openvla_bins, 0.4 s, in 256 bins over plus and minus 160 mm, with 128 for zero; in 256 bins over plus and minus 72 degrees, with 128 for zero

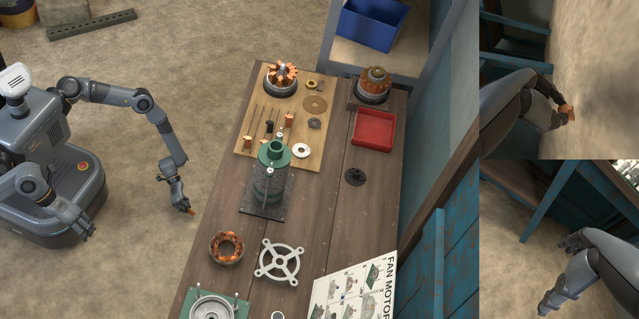R -528 205 1683, -5 60 80, 91 36 -20, 96, tips 17 -13 122, 29 106 123, 6 107 125, -18 107 121. L -240 227 2416, 57 64 52, 8 -67 74, 1, tips 16 -32 123, 24 -56 125, 6 -44 63, -13 -42 57. Base. Camera 2143, 5 -60 -80

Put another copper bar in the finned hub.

128 128 128 128 128 128 255 128 128 128 128 128 128 128 128 128 128 128 128 128 126 126 128 128 128 1 129 128 127 128 128 128 128 127 128 128 127 127 128 128 128
